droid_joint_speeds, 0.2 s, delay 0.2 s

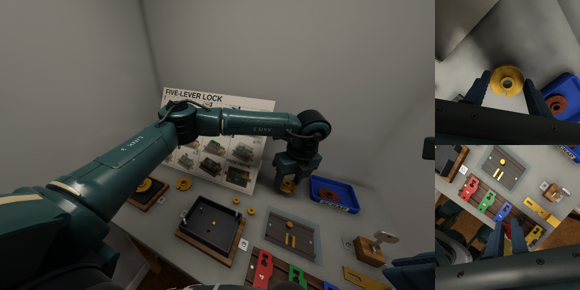R joints 119 56 -78 142 -60 90 -137, 254 -148 174, 14 14 -98, 74 -67 1, 12. L joints 94 7 -91 80 -91 88 -72, 486 -39 41, 9 -1 -100, 57 -82 6, 55. Torso joints 314. Base. Head 24 34. Camera 110 36 400, 75 34 -57, 41 -91 0

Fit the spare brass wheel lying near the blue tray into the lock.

[0.00, 0.00, 0.00, 0.00, 0.00, 0.00, -0.01, 1.00, 0.25, 0.51, 0.08, 0.76, 0.28, 0.09, -0.14, 0.58, -0.001, 0.000, 0.000, 0.00, 0.00, 0.00]
